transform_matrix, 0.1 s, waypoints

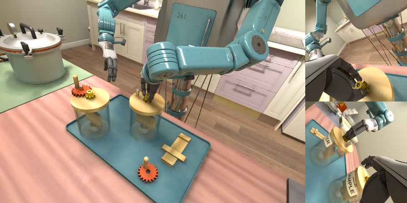R 444 -168 188, 31 6 -95, 52 83 22, 96, tips 15 -35 107, 22 129 108, 4 130 109. L 446 45 200, -8 -6 -99, 60 80 -10, 15, tips 15 -32 124, 22 -63 125, 4 -61 125. Base. Camera 845 303 532, -69 -41 -60, -58 81 11
right matrix: -0.797 0.518 0.312 0.444 0.560 0.826 0.059 -0.168 -0.227 0.222 -0.948 0.188; gripper: 0.096; thumb: 0.015 -0.035 0.107; index: 0.022 0.129 0.108; middle: 0.004 0.130 0.109
left matrix: -0.797 0.599 -0.082 0.446 0.604 0.795 -0.060 0.045 0.029 -0.097 -0.995 0.200; gripper: 0.015; thumb: 0.015 -0.032 0.124; index: 0.022 -0.063 0.125; middle: 0.004 -0.061 0.125
base: 0.000 0.000 0.000

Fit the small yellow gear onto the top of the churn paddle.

right matrix: -0.796 0.521 0.308 0.444 0.559 0.828 0.044 -0.167 -0.232 0.207 -0.951 0.188; thumb: 0.016 -0.036 0.107; index: 0.021 0.129 0.108
left matrix: -0.797 0.599 -0.082 0.448 0.604 0.795 -0.060 0.046 0.029 -0.097 -0.995 0.204; gripper: 0.028; thumb: 0.014 -0.024 0.124; index: 0.022 -0.070 0.125; middle: 0.004 -0.070 0.125
